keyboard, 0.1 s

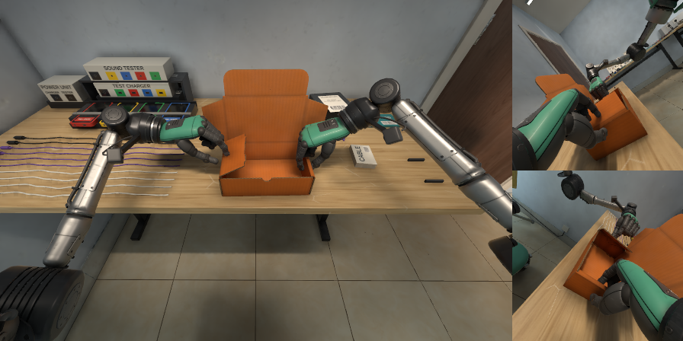R 128 357 370, -13 99 -1, -99 -13 1, 0, tips 15 36 123, 16 56 124, 7 45 62, -10 43 56, -22 42 51. L -89 317 368, 64 77 1, -77 64 -2, 13, tips 15 -26 124, 16 -65 125, 6 -44 74, -10 -40 66, -22 -39 60. Base. Head 0 31. Camera 1196, 0 71 71, 100 0 0

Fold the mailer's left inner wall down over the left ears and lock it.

L> d3 f2 j5 z2
